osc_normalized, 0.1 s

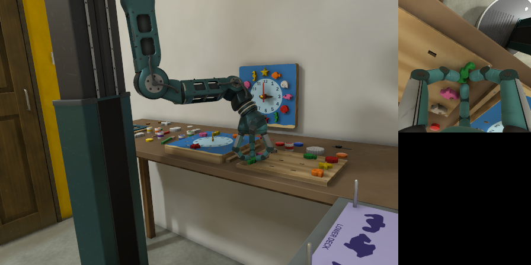R 346 159 18, 0 0 -100, -95 30 0, 21, tips 0 -19 137, 17 10 137, -16 9 137. Base. Camera 523 -734 325, -36 90 -22, 93 36 -6

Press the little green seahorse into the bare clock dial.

[0.000, 0.000, 0.000, 0.000, 0.000, 0.000, 0.82, 0.000, 0.013, 0.000, -0.011, -0.005, 0.001, 0.010, -0.005, 0.000, 0.000, 0.000, 0.000]
